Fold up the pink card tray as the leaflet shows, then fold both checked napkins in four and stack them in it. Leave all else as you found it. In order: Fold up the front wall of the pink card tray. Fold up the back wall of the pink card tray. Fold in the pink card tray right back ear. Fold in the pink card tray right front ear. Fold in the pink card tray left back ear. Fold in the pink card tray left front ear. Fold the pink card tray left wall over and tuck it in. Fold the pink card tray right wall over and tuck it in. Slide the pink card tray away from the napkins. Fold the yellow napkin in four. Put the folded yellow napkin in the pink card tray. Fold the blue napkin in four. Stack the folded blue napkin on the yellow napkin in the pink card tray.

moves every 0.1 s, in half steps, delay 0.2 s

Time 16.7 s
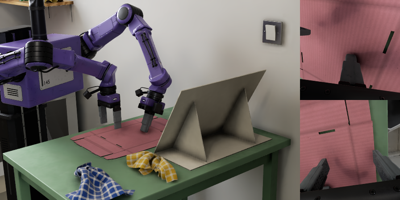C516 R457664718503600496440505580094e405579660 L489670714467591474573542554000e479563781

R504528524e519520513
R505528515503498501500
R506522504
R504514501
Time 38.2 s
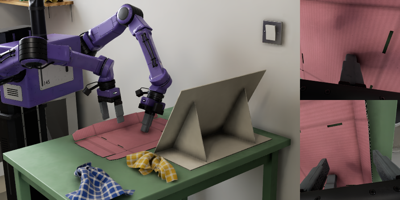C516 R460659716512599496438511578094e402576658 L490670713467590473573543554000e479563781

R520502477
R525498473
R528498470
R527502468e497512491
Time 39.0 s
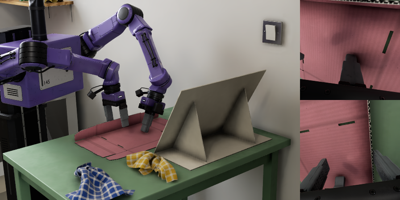C516 R466660708511599496438510578094e401579656 L490670713467590473573543554000e479563781

R523526473
R518524479
R515522482
L496524506
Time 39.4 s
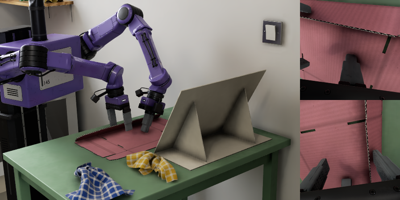C516 R468663704511599497438509578094e402582655 L490670713467591473573542554000e479563781

R514518485
L496526506
hold
hold
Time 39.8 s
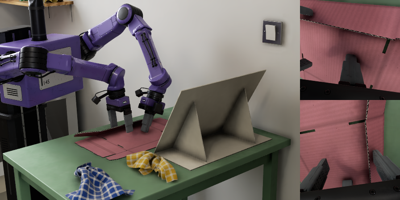C516 R469664704510600498438507578094e402582655 L490670713468591473573542554000e479563781

hold
R511508488497500497500
R509502491
R508492493
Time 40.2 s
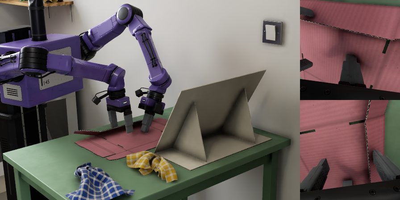C516 R469664704510600498438507578094e402583655 L490670713468591473573542554000e479563781

R508482493497500497500
R509472491498500501500e496488501
R511466488499500503500e496490501 L496524506
R515464487500500506500
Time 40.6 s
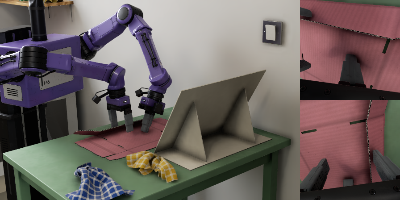C516 R469662703510600498438507578094e401581655 L490670713467590473573543554000e479563781

R515470487503500509500
R511482490
L496522506
R504500499
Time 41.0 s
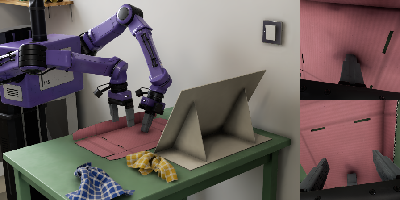C516 R471656701506600499438504578094e401580656 L490670713467590473573543554000e479563782

hold
hold
hold
hold
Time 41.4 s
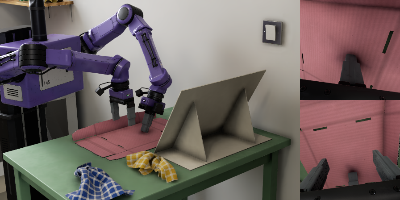C516 R471655701505600499438504578094e401580656 L490670713467590473573543554000e479563782

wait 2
R508506493501498502500
R516510484
R532518464501496504500
R545526445502496506500
R555530431502494506500e520542504
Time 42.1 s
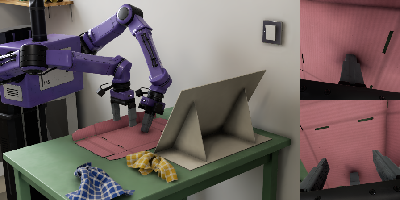C516 R473656698504600500437503578094e402581656 L490670713467591473573542554000e479563782

R559534425502494506500e526550508
R561536425502492506500e528552514
R558540428502494506500e530550522
R548544442501496504500
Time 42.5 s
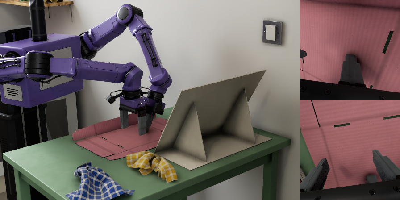C516 R483662686500600501434499575094e406589657 L490670713467591473573542554000e479563781

R536544456
R522534476
R511522488
hold
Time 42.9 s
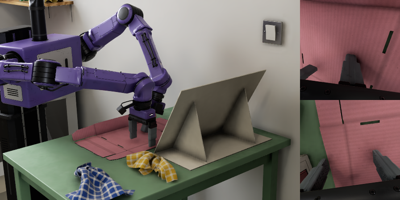C516 R490669678497600502433496574094e411596661 L490670713467590473573543554000e479563782

R504506499
hold
hold
hold
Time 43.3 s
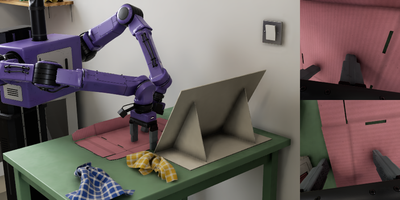C516 R490670677498600502433497574094e411597661 L490670713467590473573543554000e479563782

R502504499
R503508501
R499508503
R497506505
R497504505
R497504505
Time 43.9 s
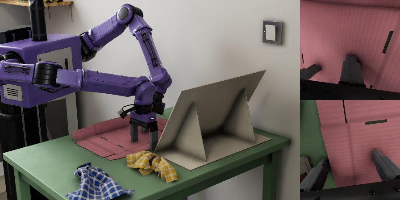C516 R490671678498600502433497574094e411597661 L490670713467590473573543554000e479563782

hold
R497504505
R497502505504498499500
R499500504507498496500
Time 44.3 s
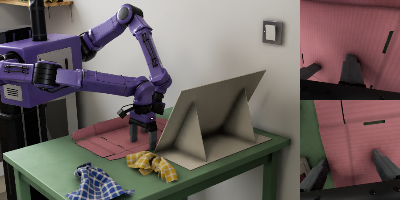C516 R489671678498600502433498574094e410596661 L490670713467590473573543554000e479563782

R501500504510500492500
R501498504511500490500
R501498504513500487500
R501498504513500487500
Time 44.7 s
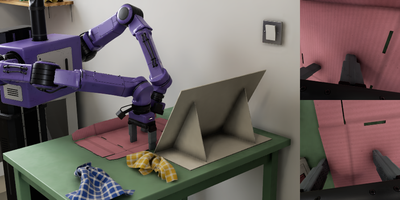C516 R489670678502600506433497574094e408596658 L490670713467590474573543554000e479563782

hold
R501500504505500496500
R502500506502504499500
R503500508503508501500e497502499
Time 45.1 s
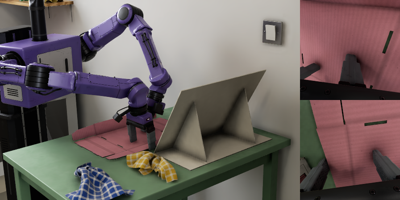C516 R489670678509599511433497574094e405597654 L490670713467591474573542554000e479563782

R503498509503510501500e500502500
R503498509503510503500e503502503
R503494508509508508500e504506505
R502490506515504512500
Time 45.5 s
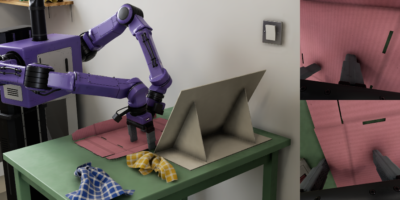C516 R489670679509599512436497577094e405597654 L490670713467590474573543554000e479563781

R502486506520500516500
R501482504523498518500
R501482504522500516500
R504484505520500515500
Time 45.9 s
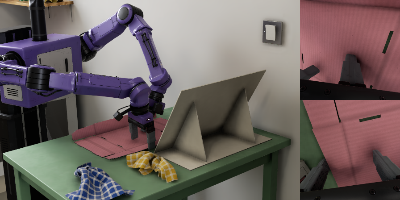C516 R489668679502598520439486578094e407599657 L490670713467591474573542554000e479563782

R504490505
hold
hold
R502498506
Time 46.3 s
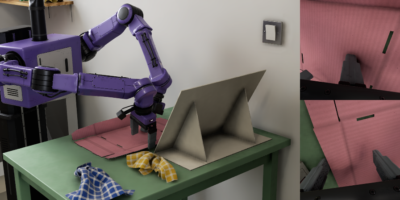C516 R489666679495595529441474576094e410600660 L490670714466591474573542554000e479563781

hold
hold
R502494506505500503500
R502488506508498506500
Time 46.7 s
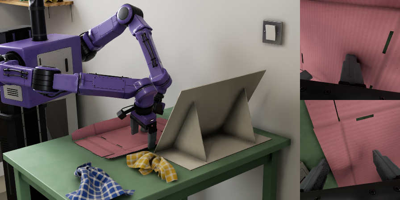C516 R489666679495596529441474576094e410600659 L490670714466591474573542554000e479563781

R501484508511498507500
R501484508511500507500
R500486506506500506500
R499488504
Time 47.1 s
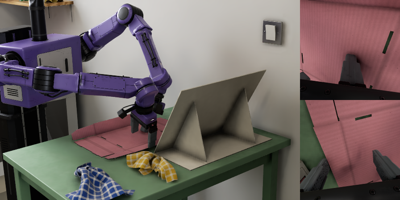C516 R489663680492594533441469574094e411600661 L489670714467590474573543554000e479563781

R497488505
R496488506
R494490508
R495490510
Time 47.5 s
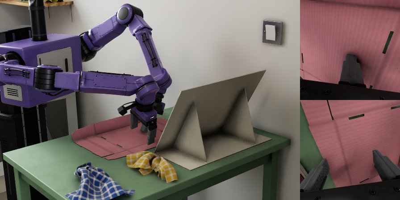C516 R488661681490593535442466574094e411599661 L489670714467590474573543554000e479563781

R494492513
R494492513
R492494513500500500500
R490496514497500499500
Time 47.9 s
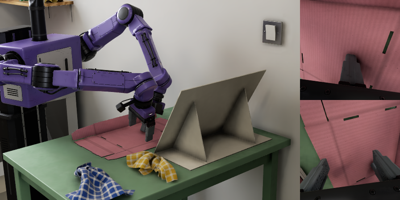C516 R487659683490593535442467574094e409597659 L489670714467590474573543554000e479563781

R488500515495500497500
R489502516494500494500e483494480
R489504516492500494500
R489506516492500494500
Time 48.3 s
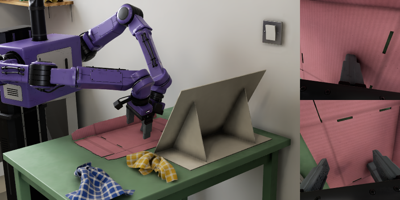C516 R484658686493594532441470575094e406595656 L489670714467590474573543554000e479563781

R489506518492500494500
R487510519493500492500
R487512519493500492500
R489514516492500494500
